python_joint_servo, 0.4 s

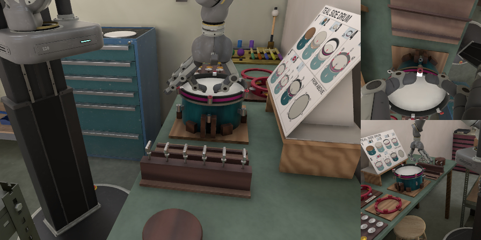R joints -58 46 -41 104 31 60 120, 518 275 167, -9 10 -99, -81 -59 1, 17, tips 0 -21 158, 30 125 157, 0 19 160, -30 124 157. Torso joints 891. Base. Camera 954 -342 468, -59 65 -47, 75 66 -2
arm.servo_j([-1.020, 0.803, -0.709, 1.817, 0.549, 1.044, 2.090])
arm.gripper.move(0.017)
arm.move_thumb(0.000, -0.021, 0.158)
arm.move_index(0.030, 0.125, 0.157)
arm.move_middle(0.000, 0.019, 0.160)
arm.move_ring(-0.030, 0.124, 0.157)
torso.move(0.891)
base.move(0.000, 0.000, 0.000)

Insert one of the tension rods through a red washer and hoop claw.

arm.servo_j([-1.030, 0.782, -0.723, 1.816, 0.520, 1.068, 2.099])
arm.gripper.move(0.018)
arm.move_thumb(0.000, -0.022, 0.158)
